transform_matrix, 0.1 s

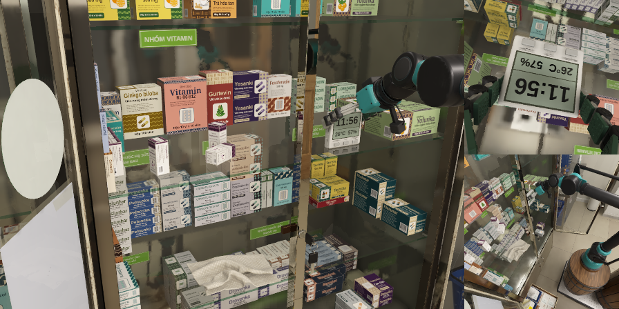R 831 -109 374, 81 1 -58, -1 100 1, 97. Camera -4 597 654, 85 -40 -33, -43 -90 0
matrix: -0.583 -0.011 0.812 0.831 -0.002 1.000 0.012 -0.109 -0.812 0.005 -0.583 0.374; gripper: 0.097

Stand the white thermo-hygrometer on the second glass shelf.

matrix: -0.584 -0.015 0.812 0.831 -0.005 1.000 0.015 -0.109 -0.812 0.004 -0.584 0.373; gripper: 0.116
